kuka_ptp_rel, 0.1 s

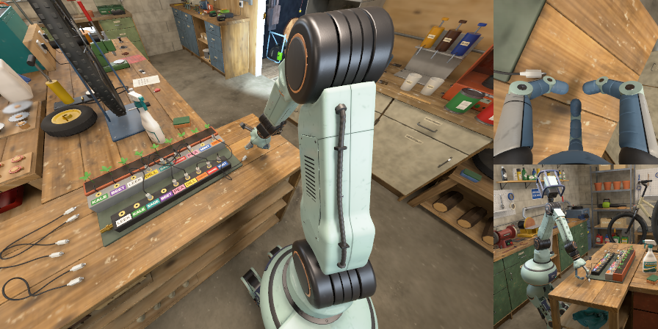R joints 27 20 118 63 11 3, 481 -216 940, 48 -10 -87, -1 -99 11, 25, tips 0 -20 133, 17 10 133, -18 10 132. Torso joints 267. Base. Camera 34 165 1510, 50 -37 -78, -60 -80 0

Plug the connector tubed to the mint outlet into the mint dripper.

PTP_REL {A1 -3.14, A2 -0.35, A3 1.10, A4 8.76, A5 -6.51, A6 -2.07}
GRIP(25.2)
